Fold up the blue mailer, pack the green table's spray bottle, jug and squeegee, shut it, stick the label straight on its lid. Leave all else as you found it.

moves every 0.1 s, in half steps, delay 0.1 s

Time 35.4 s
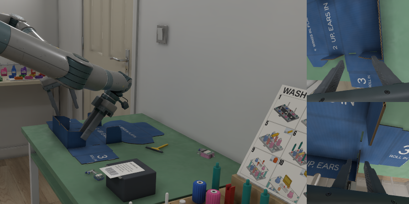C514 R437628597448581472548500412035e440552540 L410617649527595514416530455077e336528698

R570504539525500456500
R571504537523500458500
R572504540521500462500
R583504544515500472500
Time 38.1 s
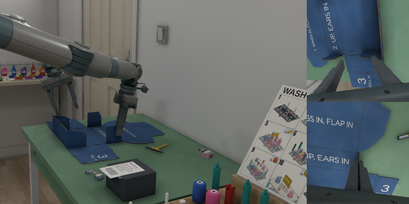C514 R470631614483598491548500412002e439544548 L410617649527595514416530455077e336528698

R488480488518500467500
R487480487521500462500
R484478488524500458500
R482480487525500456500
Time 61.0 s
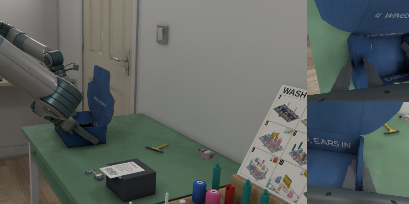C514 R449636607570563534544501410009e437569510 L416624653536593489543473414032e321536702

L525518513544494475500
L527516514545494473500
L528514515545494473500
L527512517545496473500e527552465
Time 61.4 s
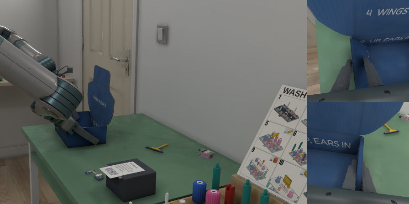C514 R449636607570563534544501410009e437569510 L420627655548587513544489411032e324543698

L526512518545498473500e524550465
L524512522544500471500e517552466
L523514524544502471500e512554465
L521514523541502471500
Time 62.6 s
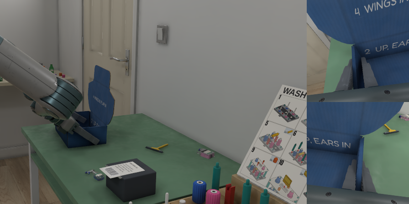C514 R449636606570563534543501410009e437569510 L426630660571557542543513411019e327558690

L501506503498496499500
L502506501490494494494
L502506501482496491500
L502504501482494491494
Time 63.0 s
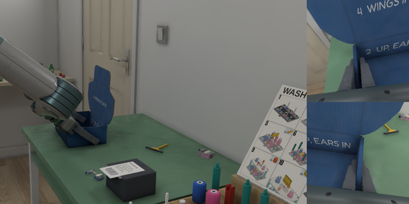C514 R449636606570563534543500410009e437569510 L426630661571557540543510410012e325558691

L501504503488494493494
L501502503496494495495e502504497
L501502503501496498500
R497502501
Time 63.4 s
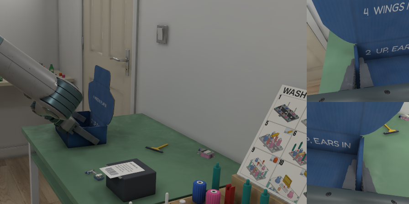C514 R449636606570563534543500410009e437569510 L426630661574558535543500410008e322558692

hold
hold
L501520503
L501536503
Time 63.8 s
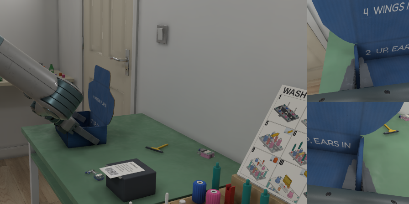C514 R449636606570563534543501410009e437569510 L426630661574558536544500410008e322557692

L501552503
L500568504
L500574504
L500570504501494498490
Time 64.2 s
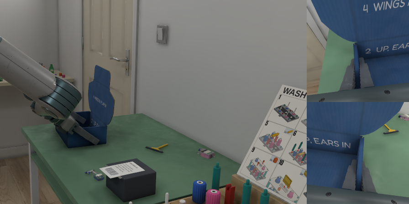C514 R449636606570563534543501410009e437569511 L427632661573558535543501410009e322559691

L500556504
L500548504500496496510
L500546504e501530479
Le501530479
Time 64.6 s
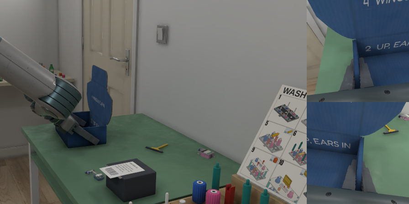C514 R449636606570563534543500410009e437569511 L426635661572560535543500410014e322560691

hold
hold
L504532509510494487490
hold
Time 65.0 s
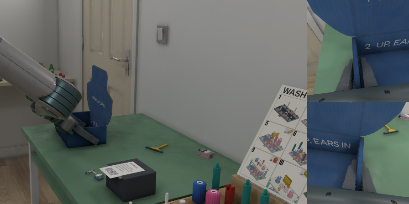C514 R449636606570563534543500410009e437569510 L426636660571563533543499410017e323559691

hold
L503532507508496486500
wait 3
R499500502501498498510 L504524505506498490507
R499498502501498498515 L502514504504498493514
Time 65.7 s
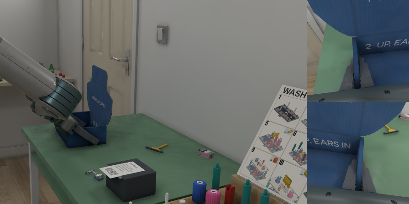C514 R449636606570563534543500410009e437569510 L426636660570563534544499410010e323559691

R499498502500500500500 L501504503503498495500
R498490499 L497492501504498498500
R493468496498496499500e513480501 L490468496504500498500e498488508
R487440494496490500500 L482442491503502499503e496472518
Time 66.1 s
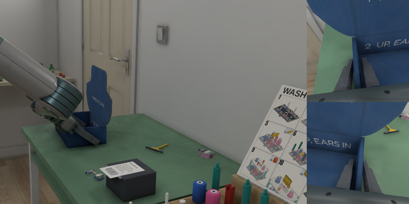C514 R449636606569564534543500410024e437569510 L426636660570564533543499410024e323558691

R482422491487480502500 L474424489503510507500e494446532
R480416487482470503500 L471420487503520518500e496422540
R483418482479462504500 L471422489503528525500e503402542
R484422476476460504500 L471424489503532530503
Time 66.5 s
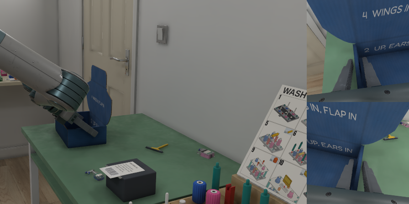C514 R447625605566566537552496415024e442561509 L423626659569566530539501408027e322551696

R490430463475458506500 L469426493503532533500
R494440449475458506500 L467426496502534534500
R503456434475458506500 L461428506502534534500
R508470425476458504500 L458432514501534533503e488382528
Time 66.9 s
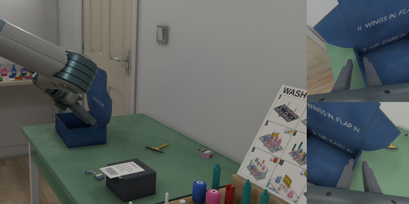C514 R445613600555573541571487430024e449546501 L418614658561577520521509403030e322533702

R513482421476458504500 L454438526501534533500e481386523
R514492420476458504504 L453444534501534533500e477394519
R517496419475460506500 L454450544502532534500e476400516
R517500419475460506505 L457452551503532533500
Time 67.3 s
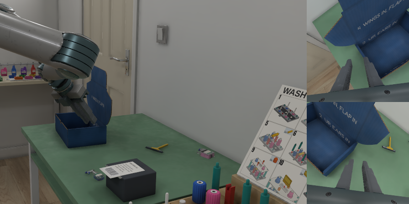C514 R447609588543580543585480452029e452532485 L411603661548587510499512401033e319515707

R517500419475460506500 L461456556503532533500
R518500417475458506504e491430435 L464456558503534533504
R518500417476458504500e489432442 L469456558501534533500
R518500417476458504505 L468458560501534533500
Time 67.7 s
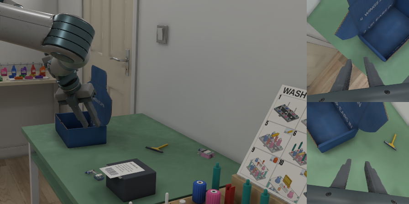C514 R450610575530587539595478476038e451521472 L405596670533594504479512403037e315501708

R517500419476458504500 L469458561501534533500
R517500419475458506504 L468458560503534533503
R517500419475458506500 L469456561503534533500e521466489
R518502417474458505505 L470460557502532532500
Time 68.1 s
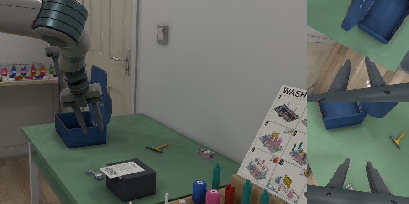C514 R453610561519592533598479503047e448511462 L400589681515599500459506409040e314494708

R517506419475458503500e488480474 L479470541502522523500
R516512421475458503504e489494477 L486484522502512513500
R514522424475458506500
R515532427475458506500
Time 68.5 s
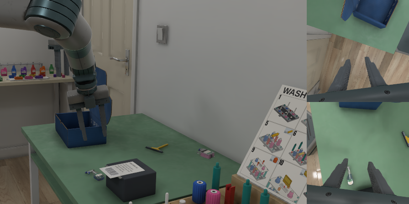C514 R456611548510597523594483528056e446506457 L396584688501600500446500416040e316490707

R515544434475458506500e505510510
R512554442475458503500e510520522 Le506504499
R510562450475458503500e513536529
R506564459476460504503e514542534
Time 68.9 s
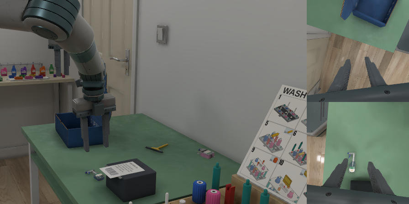C514 R459618536503599511585492552056e446508456 L396584689500600500445500416040e317490707

R503548472483472504500e511532528
R499526486490484501500
hold
hold
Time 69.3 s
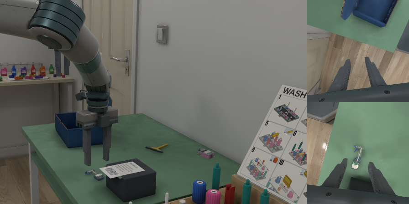C514 R460626531499600500574500567059e447513460 L396584689500600500445500416040e317489707

hold
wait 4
R498496499
hold
hold
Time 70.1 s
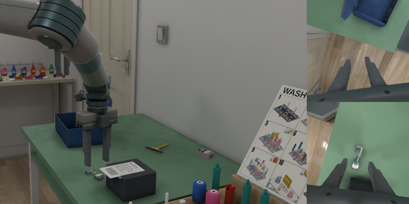C514 R460627531500600500574500567059e447513461 L396584689500600500445500416040e317489707

R498498499
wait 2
R500526493500512500496
R502554489500522500500
R502570489500522500500
R501564494501512498496
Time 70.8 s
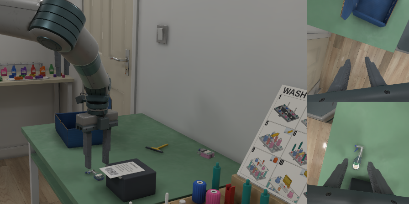C514 R461630530500600499577500563055e447515461 L396584689500600500445500416040e317489707

R499542497
R497522498501502498496
hold
R498500499500500500496
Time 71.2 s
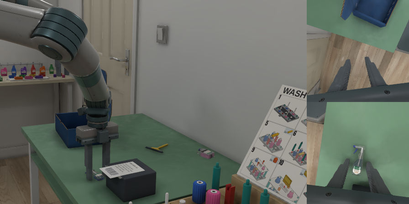C514 R461639529500600500581500559047e448519463 L396584689500600500445500416040e317489707

R498498499
R498498499500500500496
R498498499500500500500
R497498501500500500496
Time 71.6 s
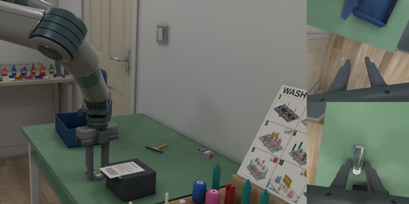C514 R461639529500600500581500559039e448520463 L396584689500600500445500416040e317489707

hold
R497498501500500500496
R498498499
R498498499500500500496
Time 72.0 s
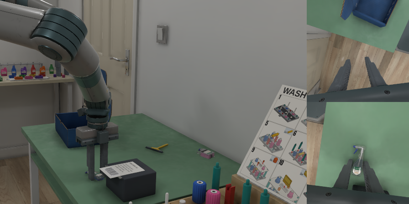C514 R461639529500600500581500559031e448520463 L396584689500600500445500416040e317489707

hold
R498498499500500500496
hold
R498498499500500500496
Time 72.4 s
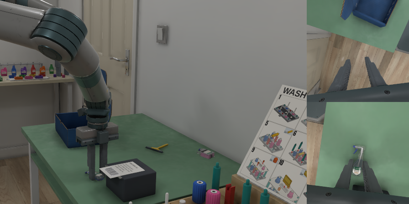C514 R461639529500600500581500559026e448520463 L396584689500600500445500416040e317489707

hold
hold
R498454499e499476490
R497410501500502500500e496452476
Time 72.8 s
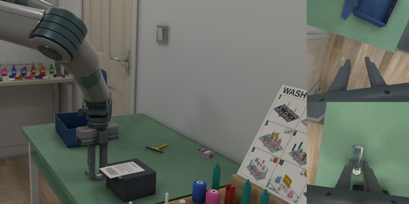C514 R461639529500600500581500559026e448520463 L396584689500600500445500416040e317489707

R498380503500512500500e493440470
R494378506500526500500
R491390515500536500500
R486404531500544500500
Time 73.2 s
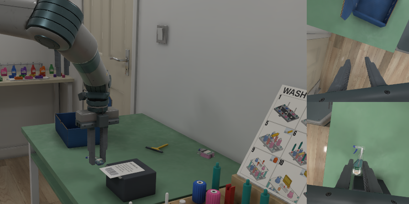C514 R461623530500600500584500554026e446512458 L396584688500600500445500416040e317490707

R477424552499546502500
R472444572499548502500
R465466587499548502500e534490578
R465480596500548500500e536494590
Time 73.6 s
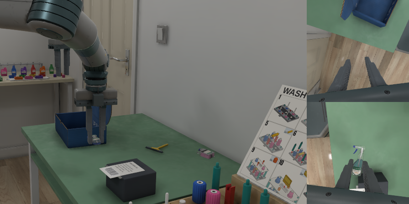C514 R458610537500600500595500531026e447507460 L396584688500600500445500416040e317490707

R462490596500548500500e534498596
R462496596500550500500
R462498596502550501500
R462498596502548501500
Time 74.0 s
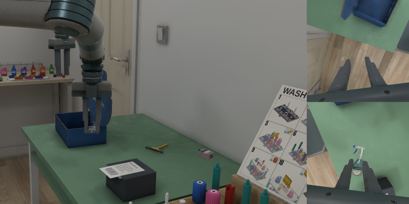C514 R452607553500600500600500503026e453506474 L396584689500600500445500416040e317490707

R462498596502548501500
R462496596500548500500
R462496596501550498500e511506603
R463496597501550498500
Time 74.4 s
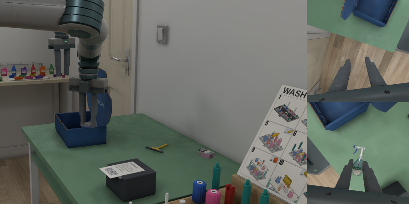C514 R447607569499600500597501476026e456508490 L396584689500600500445500416040e317490707

R465498596501548498500
R463496595500548500500
R463498595500548500500
R462498596502548501500
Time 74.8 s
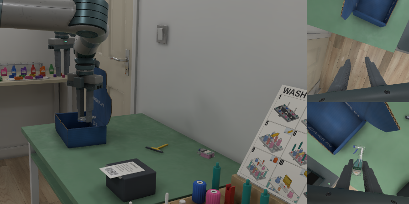C514 R441607585500600500586500450026e457510507 L396584689500600500445500416040e316490707

R462498596502548501500
R463496595503550499500e483508600
R463496595501550498500e480510598
R463498595501548498500e475508602
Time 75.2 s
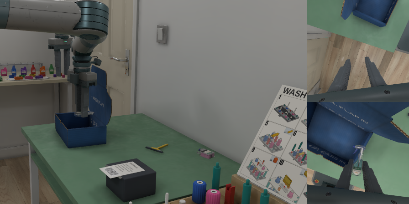C514 R435607601500600500569500428026e455512523 L396584689500600500445500416040e316490707

R461498598500544500500
R460498602502536501500
R457498612502524501500
R455502618
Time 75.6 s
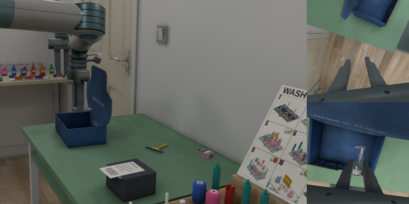C514 R429607617500600499548500412026e450513539 L396584689500600500445500416040e316490707

R455522618
R458548606e437542607
R469582577
R482606548
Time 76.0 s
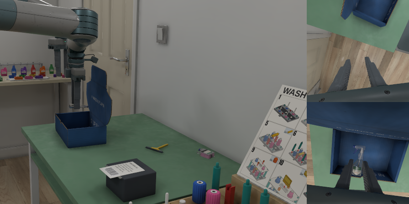C514 R422610637499600499543500410026e442518558 L396584689500600500445500416040e316490707

R492618521
R497614505
R499596497501500498500e471562517
R499574497
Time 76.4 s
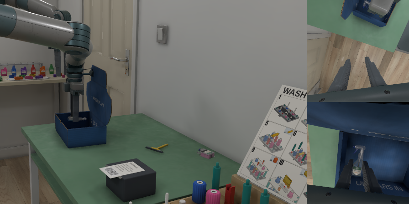C514 R419628643499600500543500410026e434531565 L396584689500600500445500416040e317490707

R499544497
hold
hold
hold
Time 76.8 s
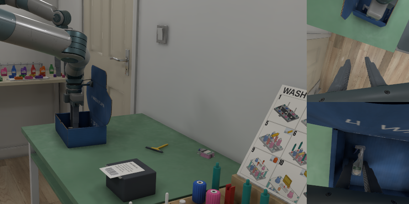C514 R419638643500600500543500410026e432536566 L396584689500600500445500416040e317490707

hold
hold
hold
hold
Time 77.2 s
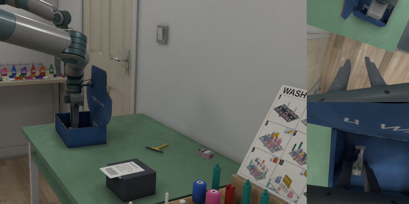C514 R419638643500600500543500410026e432536566 L396584689500600500445500416040e317490707

R500496496
hold
hold
hold
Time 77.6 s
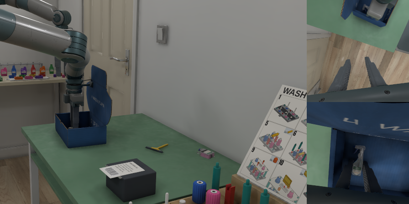C514 R419638643500600500543500410026e432536566 L396584689500600500445500416040e317490707

hold
R499498497500500500513
hold
hold
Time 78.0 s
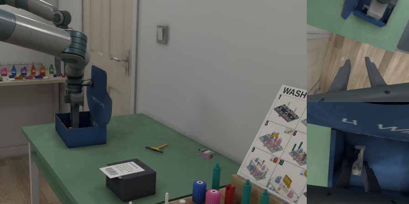C514 R419638643500600500543500410039e432536566 L396584689500600500445500416040e317490707

hold
R499476497
R499434497
R501396498
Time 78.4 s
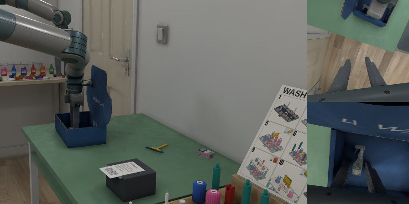C514 R419637643500600500543500410039e432536566 L396584689500600500445500416040e317490707

R499374497e526424492
R503370488e529420483
R510372476e533418473
R522390450500494500500e541430452
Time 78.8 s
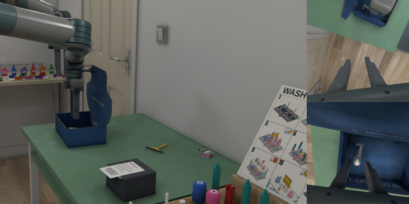C514 R420619643500600500543500410039e437524564 L396584689500600500445500416040e317490707

R535414425500482500500e549442429
R544440405500470500500e551458414
R551456395500460500500e550464404
R552464389499456502500
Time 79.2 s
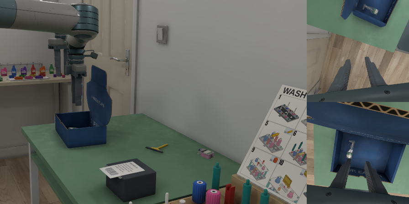C514 R424604633500600501550500414039e445513553 L396584689500600500445500416040e317490707

R552466389499454502500
R552464389497454501500
R552466389498454499500
R552466389498454499500e525474391
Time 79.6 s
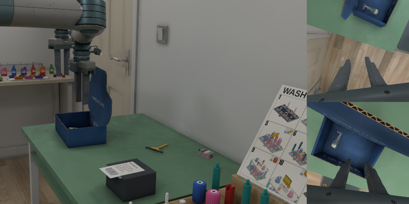C514 R433598615500600501571500429039e452508535 L396584689500600500445500416040e316490707

R552466389500454500500e520474392
R552466389499454502500e514474389
R552468389499454502500e509476390
R552466389500454500500e504480387
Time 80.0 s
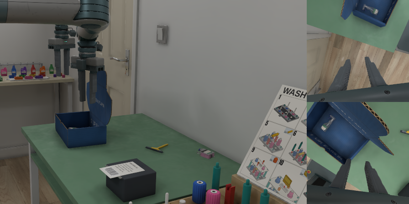C514 R442593597500600501587500450039e456504516 L396584689500600500445500416040e317490707

R553466392498454499500
R551466391498454499500
R551466391498454499500
R542472409500462500500
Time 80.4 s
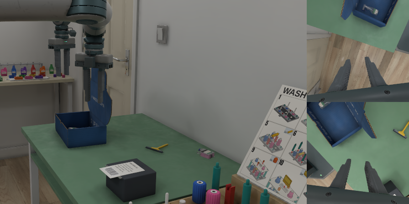C514 R451587579500600500597500475039e456500496 L396584689500600500445500416040e316490707

R527482441500476500500
hold
hold
R498498499
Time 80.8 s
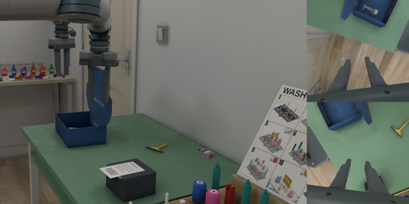C514 R457584568500600501600500492039e455500484 L396584688500600500445500416040e316490707

hold
hold
hold
R498496499
hold
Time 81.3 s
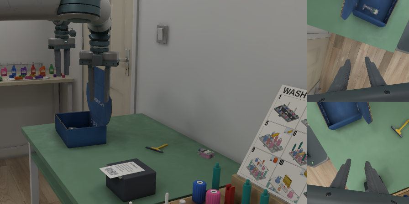C514 R457584568500600500600500492039e455499484 L396584689500600500445500416040e317490707

Re500502507 Le506508499
Re500506504 L498496499e504512498
Re500514504 L498496499e501518498
Re498518503 Le499520497
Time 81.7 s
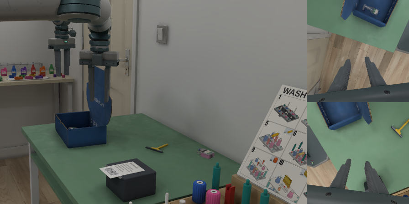C514 R457584568500600500600500492039e455499484 L396584689500600500445500416040e316490707

Re499522502 Le499524497
R498496499e499524502 Le500524496
Re498526503 Le500526496
Re498528503 Le499528494
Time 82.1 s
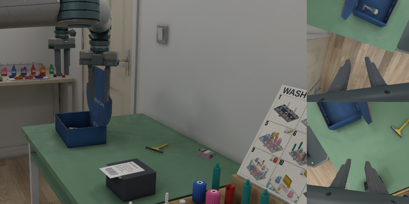C514 R457584568500600500600500492039e454503483 L396584689500600500445500416040e315494706

Re496530502 Le499532494
Re496532502 Le499534494
Re496532502 Le499534494
Re497532505 Le500532493
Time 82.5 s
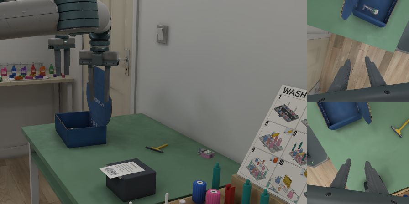C514 R457584568500600500600500492039e453507483 L396584689500600500445500416040e314498706

Re497528505 Le501530494
R498500499e497526505 L498498499e503528495
Re499520506 Le503524495
Re499518506 L498500499e505520496
